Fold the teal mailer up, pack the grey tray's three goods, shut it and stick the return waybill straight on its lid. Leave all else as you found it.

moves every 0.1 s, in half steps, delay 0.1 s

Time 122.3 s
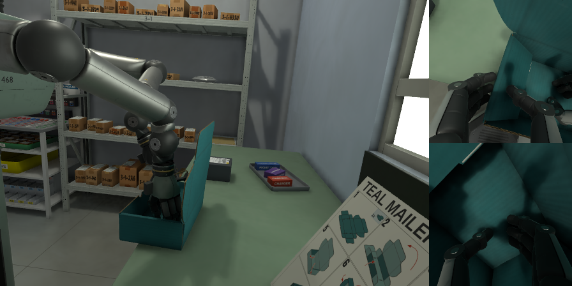C513 R474602418502600500575498433023t500479643i523520646m500519645r477521645e435495365 L473588459551586499508494401021t500519643i523484645m500480646r477475647e442498527

L501506498t500499500i500499501m500503500r500506499
L503520499506498502500t500499500m500501500r500502500e508498480
L506536500513498505500t500500499i500500499m500499500r500499500e515492457
L503544497517506500500t500501500e514500454
L497544497517516494500e508516464
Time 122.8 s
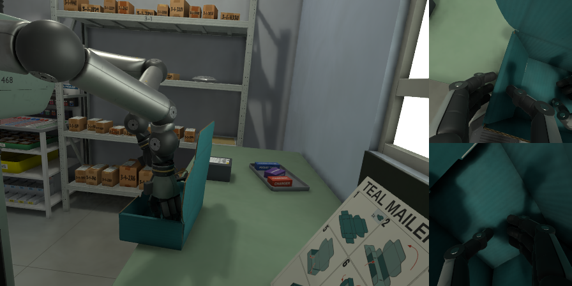C513 R474602418502600500575498433023t500479643i523520646m500519645r477521645e435495365 L474591459550587502509498400021t500519643i523484645m500480646r477475647e444497522

L492544499516522491500e504522474
L492540499516524493500
L494526498510516497500m500501499r500501499
L496512499504506500500i500504499r500502500
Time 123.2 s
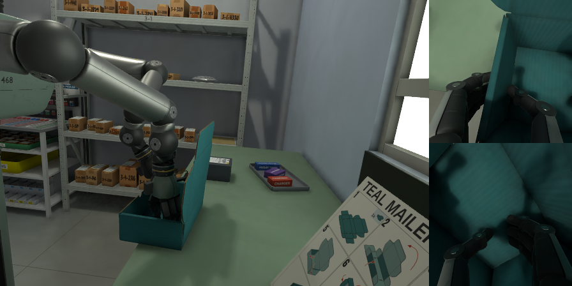C513 R474602418502600500575498433023t500479643i523520646m500519645r477521645e435495365 L473599458555583505494510401024t500521643i523480645m500479646r477474647e445500516

Lt500499500i500506499r500502500
Li500507498
Lt500504502i500500501m500499501
L496508505i500498501r500504500
L496508509r500505500
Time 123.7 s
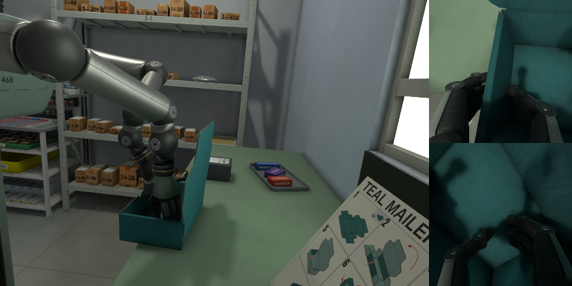C513 R474602418502600500575498433023t500478643i523520646m500519645r477521645e435495365 L473600458556583506492512401026t500521643i523479646m500478646r477476647e445500515

L499504513m500499500r500505500
L501502513r500505500
L501504513t500499500r500505500
L503504514t500499499r500505500
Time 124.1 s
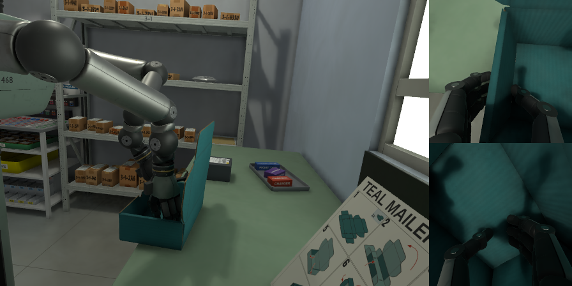C513 R474602418502600500575499433023t500478643i523520646m500519645r477521645e435495365 L473600460556583505492512401033t500527645i523477646m500477647r477482647e445500517

L503506514t500498499r500505500
L504506517t500498499r500505500
L504506517497502501500t500499499r500505500
L504504517495504502500t500499499r500505500
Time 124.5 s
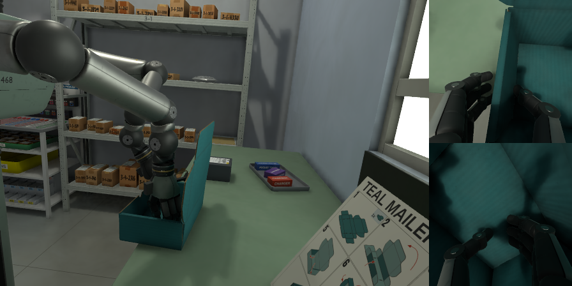C513 R474602418502600500575499433023t500478643i523520646m500519645r477521645e435495365 L473600461556583505491511401039t500533645i523477646m500476647r477488647e445500519

L504502517490506503500t500499499r500505500
L504500517486510503500t500499500r500505500
L503498514484512502500t500494499i500502499m500502499r500501499
L502496512485510500500t500481496i500507498m500508498r500504497
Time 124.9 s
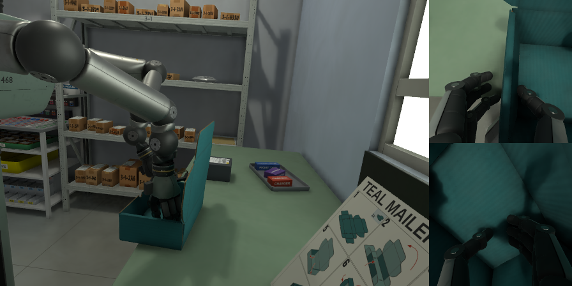C513 R474602418502600500575499433023t500478643i523520646m500519645r477521645e435495365 L473600463554584495486503401045t500539645i523477646m500476647r477494646e441498531

L501496509490506498500t500470492i500512496m500513496r500509495
Lt500467490i500512496m500512496r500510495
Li500509497m500509497r500509496
L502500512500500500500t500471491i500506499m500506499r500511496
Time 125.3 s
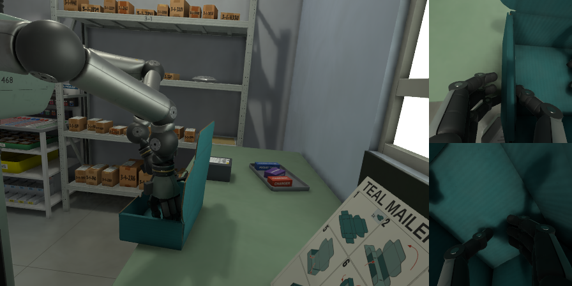C513 R474602418502600500575499433023t500478643i523520646m500519645r477521645e435495365 L473599463554583486481496402029t500533645i523488643m500487643r477497644e437498539

Lr500512495
Lr500513494
L502500512t500478493r500510495
L501502503503498503500t500491498i500499500m500499500r500504498
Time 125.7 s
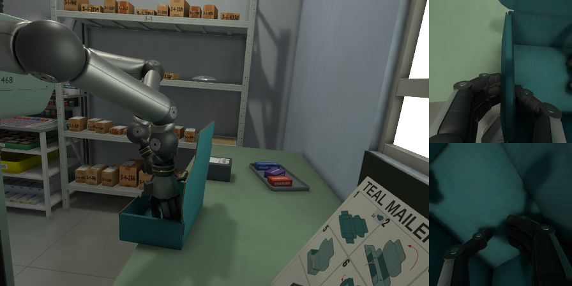C513 R474602418502600500575499433023t500478643i523520646m500519645r477521645e435495365 L473599463554583486480496402022t500532645i523493642m500493642r477497645e437498539

L499502493506496507500t500501500r500499500
L497504486511494511500i500498500m500498500
L497506481514492514500t500501500m500498500
L499508480515492517500t500501500i500499500m500498500r500501499
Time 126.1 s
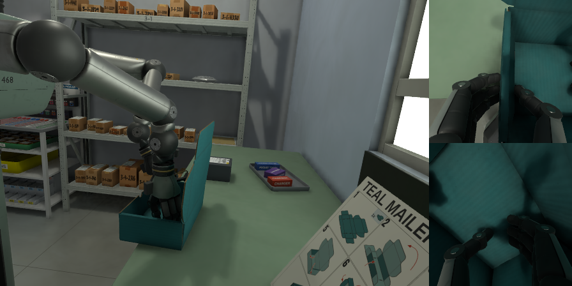C513 R474602418502600500575498433023t500479643i523520646m500519645r477521645e435495365 L473599462550587493484501401024t500533645i523491642m500491642r477492646e440497533

L499512482515494517500t500502500i500499500m500499500
L500516485513496516500r500505498
L499516487507496514500i500502499
L498512488503498510500r500508497
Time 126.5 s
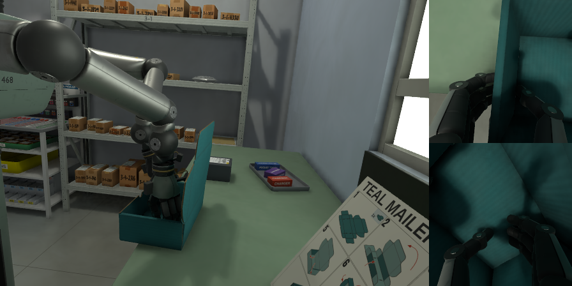C513 R474602418502600500575498433023t500479643i523520646m500519645r477521645e435495365 L473601460540592504487510401030t500535645i523487643m500487643r477488646e444497521

Li500504499m500503499r500510497
Li500505498r500511496
Lm500504498r500512495
Lt500497500i500496503m500496503r500506498
L497508490t500486498i500500502m500500502r500508497
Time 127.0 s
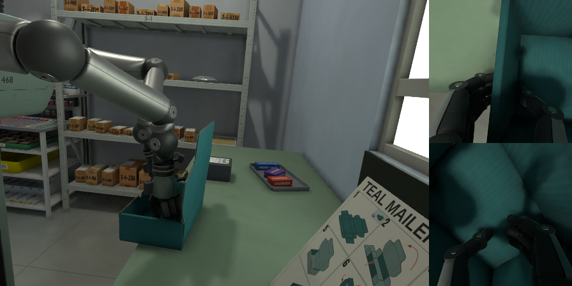C513 R474602418502600500575498433023t500479643i523520646m500519645r477521645e435495365 L473601460537593505488510401031t500535644i523487643m500487643r477488646e445497520

L498506495t500476494i500506499m500506499r500513495
L498506499t500474492i500512496m500512496r500517494
L499506502t500479493i500512495m500512495r500518493
L499506502t500478492i500515495m500514495r500521493
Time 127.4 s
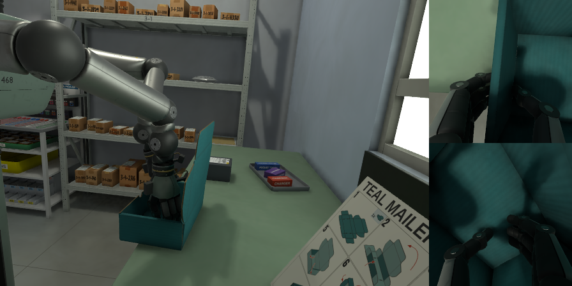C513 R474602418502600500575498433023t500479643i523520646m500519645r477521645e435495365 L473601460537593505487510401023t500528644i523486645m500487645r477488646e445497520

L499506504
L500506504t500477492i500513495r500519493
L500506504
L500506506496502500500
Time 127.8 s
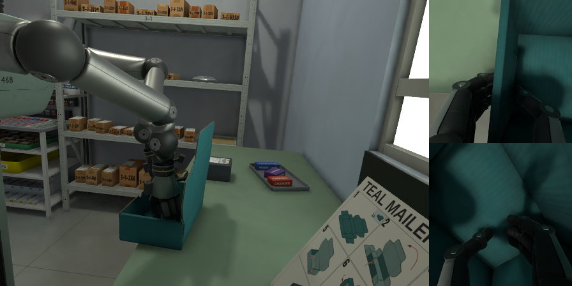C513 R474602418502600500575498433023t500479643i523520646m500519645r477521645e435495365 L473601461537593504487510401022t500529644i523489645m500489644r477490646e444497521

L501504509490504503500
L501504513484504502500r500516493
L501500513480506503500t500475491i500509496m500509496r500514494
L501498513479508504500i500507497m500507497r500512496
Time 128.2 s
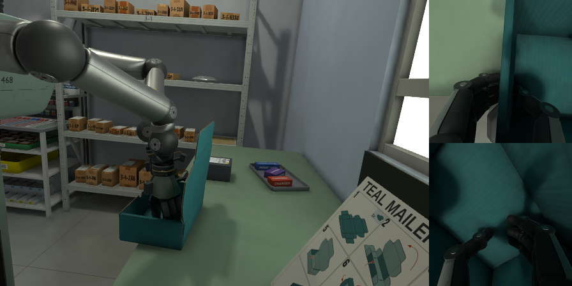C513 R474602418502600500575499433023t500478643i523520646m500519645r477521645e435495365 L473601462535593495484501401018t500529644i523493643m500493643r477494645e442497528

L501496513477508504500t500473490i500507497m500506497
L501494513478508502500
L501492513478508502500
L502490512485506500500
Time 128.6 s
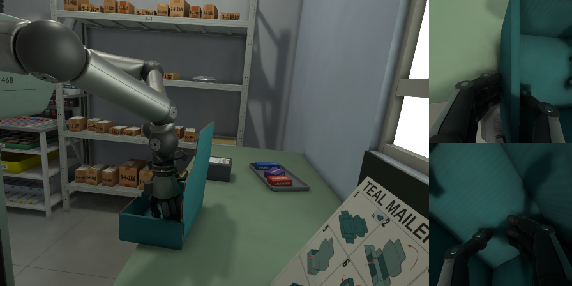C513 R474602418502600500575499434023t500478643i523520646m500519645r477521645e435495365 L473601463532593479478486404015t500528644i523495642m500495642r477496645e436498541

Li500505498
Rt500501501m500502501r500501501 Li500504499m500503499r500511495
hold
L501492509t500479493i500503499r500509496
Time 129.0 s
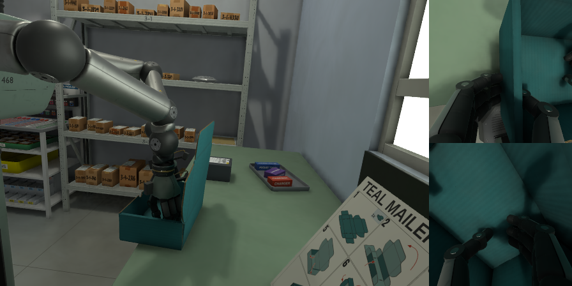C513 R474601418502600500575499434023t500478643i523520646m500519645r477521645e435495365 L473601463531592475476482405014t500527644i523495643m500495642r477496645e434499545

L497492501503496499500t500492498i500501499m500501499r500503498
L495492491507494499500t500501500i500500499m500500499r500499500
L493494484512494498500i500499500m500499500
L494496483516494498500t500501500
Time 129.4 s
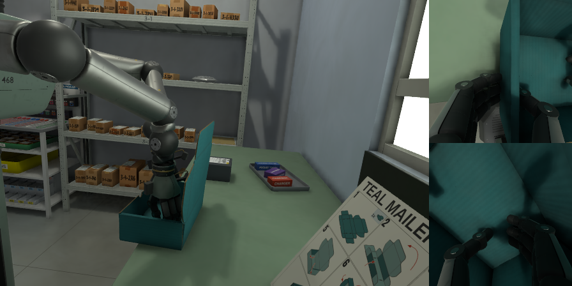C513 R474602418502600500575499434023t500478643i523520646m500519645r477521645e435495365 L473601463533592480479486403016t500528645i523494643m500494643r477494646e435499543

Rt500500501m500502501 L496500483519494497500t500502500i500500499m500500499r500501499
L498504484519494497500i500500499m500500499r500501499
Rr500501501 L497508486516494498500t500501500r500502498
L497510486513494499500t500499500m500502499r500503498
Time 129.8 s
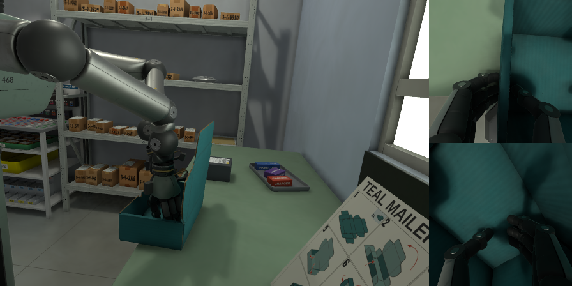C513 R474601418502600500575498434023t500479643i523520646m500519645r477521645e435495365 L473601461536593494484500401021t500529645i523490644m500490643r477491646e441498531

Lt500498500i500503499m500503499r500504498
Rm500503501 L497506490502500501500t500497500i500504498m500504498
L497506490t500497500m500505498r500506498
Lt500497500i500505498m500505498
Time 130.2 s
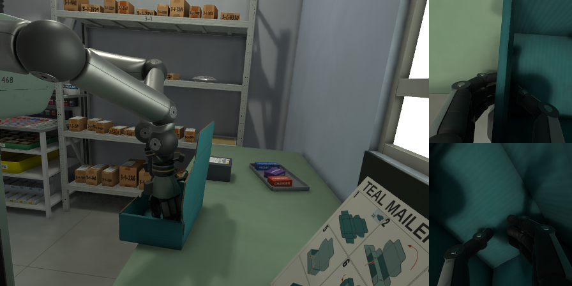C513 R474602418502600500575498434023t500479643i523520646m500519645r477521645e435495365 L473601461536593500486506401020t500527645i523490643m500490643r477490645e443498525

Lt500500501i500495502m500494503r500499500
L497504490t500497500i500494503m500493503r500498501
Lt500495500i500494503m500493503r500498501
L499504497r500498501
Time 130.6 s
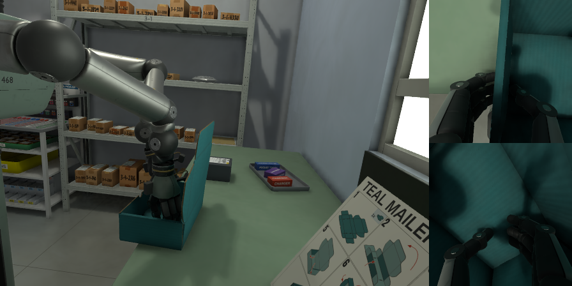C513 R474602418502600500575498434023t500479643i523520646m500519645r477521645e435495365 L473601461536593500486505401023t500525645i523485645m500485645r477488646e443498525

L499504502t500495500
L500504506t500498500
L501504509t500492497i500504499m500504499r500503499
L502504512t500481492i500510497m500509497r500508497
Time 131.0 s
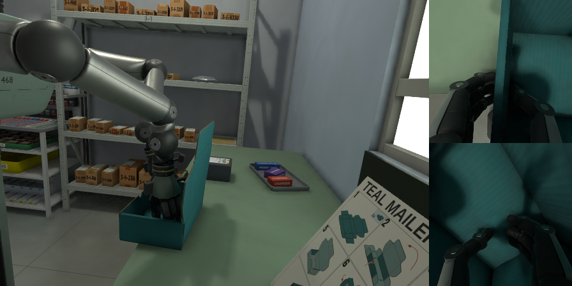C513 R474602418502600500575499434023t500479643i523520646m500519645r477521645e435495365 L472601461536593499485505401023t500523645i523483646m500483646r477488646e443498526

L503504514t500473487i500514495m500513495r500512495
Rm500502501 L504502517497500501500
L503500519493502501500t500473488m500507498r500511496
L503496520488504502500i500507497
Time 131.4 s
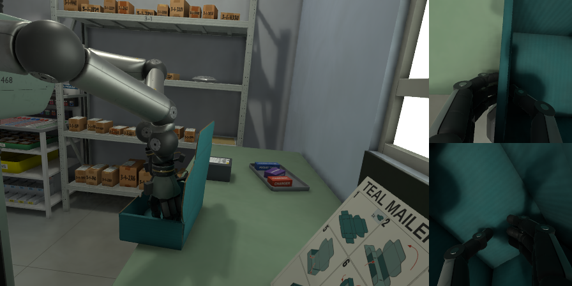C513 R474602418502600500575499434023t500478643i523520646m500519645r477521645e435495365 L473602462535593497485502401013t500521644i523491644m500491643r477491644e442498528

Rt500501501 L504494521484506502500t500473488m500504499r500508497
L503490520481508503500t500474488i500506497m500504498r500507497e470492564
L503488519482506501500t500476488i500506498m500505498r500508497
L504488517489504500500
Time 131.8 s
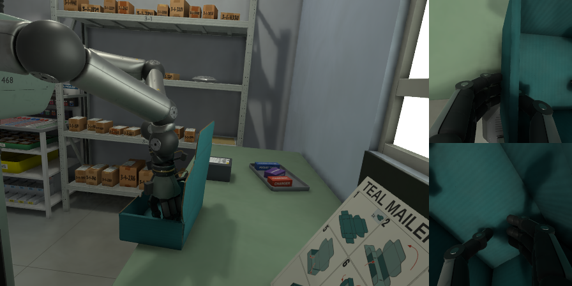C513 R474601418502600500575499434023t500478643i523520646m500519645r477521645e435495365 L473601463533593484480490403005t500518644i523495643m500495642r477496644e438498538

L503490514496502500500
Lm500503499
hold
R500500500500500500500
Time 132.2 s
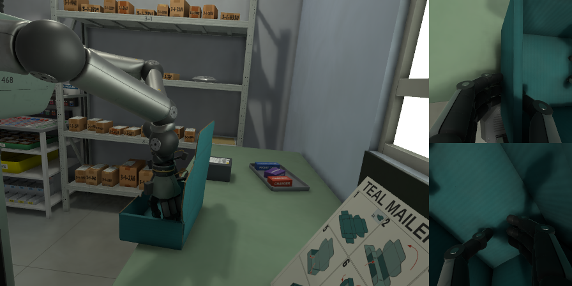C513 R474601418502600501575499433023t500478643i523520646m500519645r477521645e435495365 L473601463532593480478487403005t500518644i523496643m500496642r477497644e436498542

hold
R499502502 L499492508t500476488
Rr500499500 Li500506498m500505498r500509496
Ri500501500r500499500
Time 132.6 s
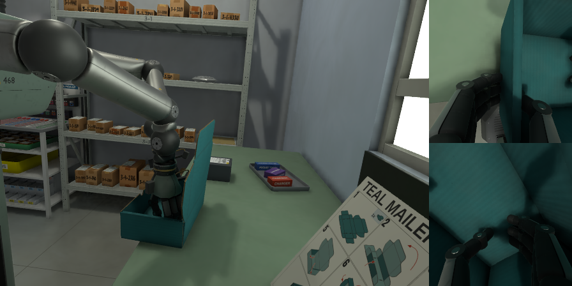C513 R475601419501600501575499434023t500479643i523520646m500520646r477522646e435495365 L474600465532593480479487403004t500517644i523495643m500495643r477495644e435497543

hold
R498498499500500500500
hold
hold
hold
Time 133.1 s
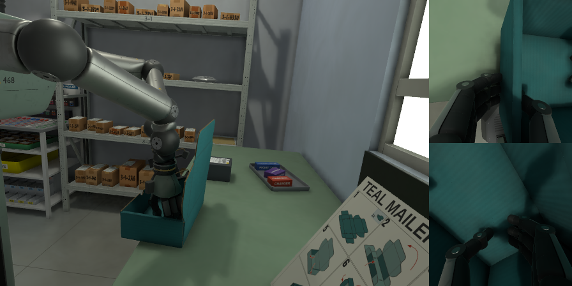C513 R475601419501600501575500434024t500479644i523521646m500521646r477521646e435495365 L474600465532593480479487403004t500517644i523495643m500495643r477495644e435497543

R496514494 L496500490500498485500
R493526491498502499500t500499500i500501500m500501500r500501500 L495500481503496471500t500480491i500504498m500503499r500508497
R493526491t500496501i500503501m500503501r500503501 L494494476503494465500t500483492m500503499r500507497
R493518491t500494502i500505501m500505501r500505501 L497488475501492464500t500487494r500506498
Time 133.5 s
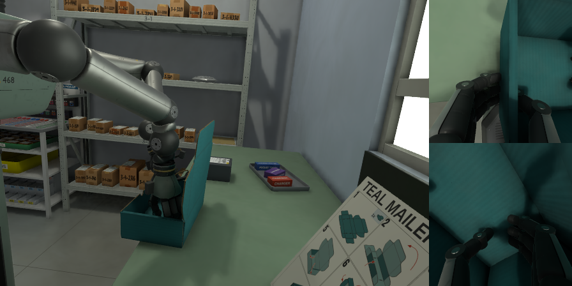C513 R475601419502600501575499434024t500479643i523521646m500520646r477521645e435495365 L473601465542589483479491403004t500515644i523493645m500493644r477494644e435499542

R493488495503502497500t500493502m500505501r500505501 L500490478501494475500t500490495r500506498
R494452500510504496500t500491502i500505501m500506501r500506501 L504490480500496485500t500491496r500506499
R494428509521506491500t500494501i500504500r500503500 L498496488500498496500t500491496i500507497r500509497
R493426517527508485500t500498500i500501500m500501500r500501500 L493500497501500503500t500490496m500506497r500511496
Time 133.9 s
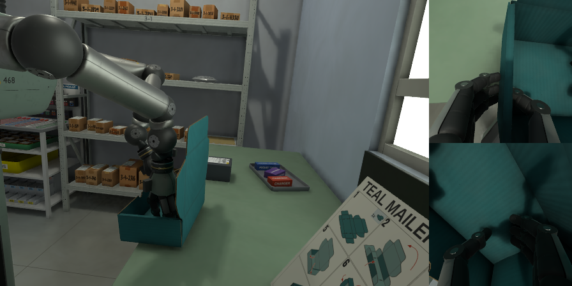C513 R474597418504600503574500432033t500474645i523525647m500525647r477525646e434493361 L474600462557581487482497402005t500514644i523493644m500492644r477491645e437502538

R493436523528508483500 L494500500500500504500r500510497
R498442527530508484500 L497498501t500490496
R502458527530508484500
R504472527530510484500 Lm500505498r500508497
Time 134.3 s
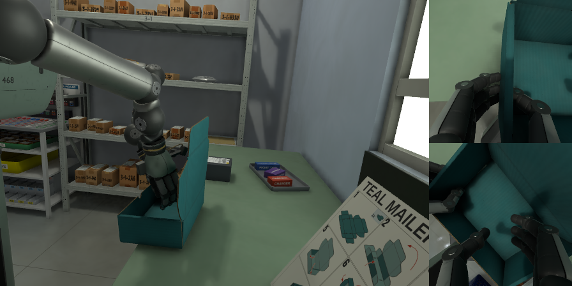C513 R474582423516596524570506429037t500472645i523527647m500526647r477527646e428489345 L473600461556582487482497402005t500515644i523493644m500493644r477493645e438502538

R508482529530510484500 Lt500490496
R510486530530508484500
R509490532530508484500
R510490534530508484500
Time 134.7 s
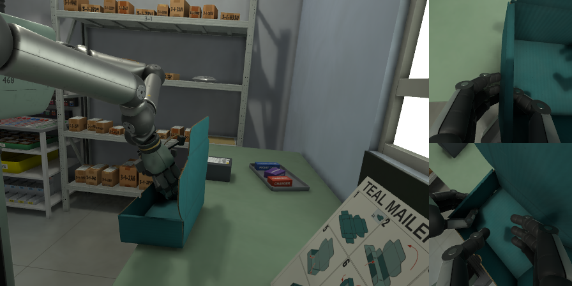C513 R476578430529586543566514426037t500472645i523526647m500526647r477527646e423494335 L473600461556582487482497402005t500516644i523493644m500493644r477493645e437502538

R512490535531508482500
R512490535531508482500
R511492532530508484500
R510492534530508484500
